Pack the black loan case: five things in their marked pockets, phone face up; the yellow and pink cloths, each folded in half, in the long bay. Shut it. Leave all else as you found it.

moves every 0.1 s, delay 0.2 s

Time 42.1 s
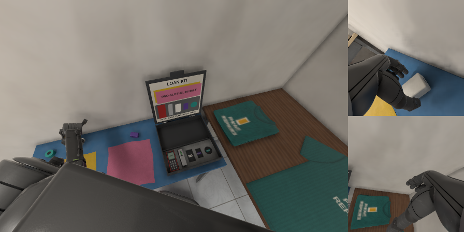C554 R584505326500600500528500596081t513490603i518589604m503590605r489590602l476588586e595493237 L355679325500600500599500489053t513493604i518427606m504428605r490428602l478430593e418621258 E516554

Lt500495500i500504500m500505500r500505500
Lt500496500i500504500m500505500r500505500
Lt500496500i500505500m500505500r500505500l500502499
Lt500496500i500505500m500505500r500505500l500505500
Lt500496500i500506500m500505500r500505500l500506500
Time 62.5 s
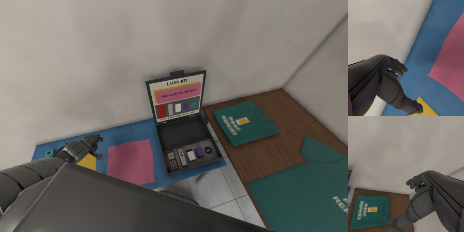C554 R584505326500600500528500596081t513490603i518589604m503590605r489590602l476588586e595493238 L394664310473596496502496400070t512502604i518419605m503420606r489419602l477419589e386590223 E516554

L417499498503478506500
L417499498503478505500
L418499498503478505500
L418499498503479505500
L420500498503480505500e495503529
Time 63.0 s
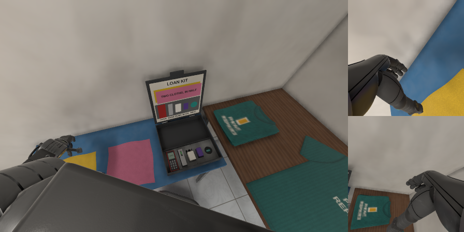C554 R584505326500600500528500596081t513490603i518589604m503590605r489590602l476588586e595493237 L360664309469594490533501406070t512502604i518419605m503420606r489419602l477419589e386590224 E516554

L426505498502482505500
L435511498502484504500
L451519498501488503500
L466525498501492503500
L481526498
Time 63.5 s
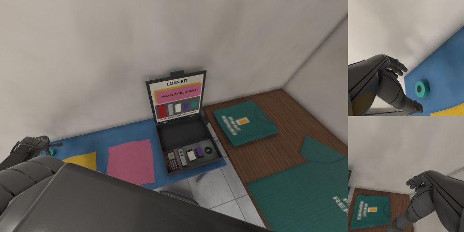C554 R584505326500600500528500596081t513490603i518589604m503590605r489590602l476588586e595493237 L329666309467593484557506418070t512502604i518419605m503420606r489419602l477419589e384592236 E516554

L490525498
L496517498500499501500
L499509498
hold
hold
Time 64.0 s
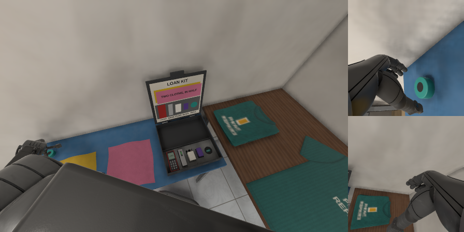C554 R584505326500600500528500596081t513490603i518589604m503590605r489590602l476588586e595493237 L320676309467593482563508422070t512502604i518419605m503420606r489419602l477419589e387598247 E516554

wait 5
L501499498
hold
hold
hold
L502505499t500497500i500503500m500502500r500502500l500502501
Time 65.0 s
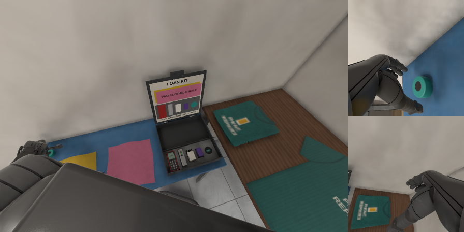C554 R584505326500600500528500596081t513490603i518589604m503590605r489590602l476588586e595493237 L320677308466592482563508423070t512502604i518419605m503420606r489419602l477419589e388598248 E516554

L503512500t500495500i500505500m500505500r500504500l500504502
L503516500501500500500t500495500i500505500r500504500
L502516500t500495500i500505500m500505500r500504500l500504502
L502511499t500495500i500505500m500505500r500504500l500504501
L501505499t500495500i500505500m500505500r500505500l500505501
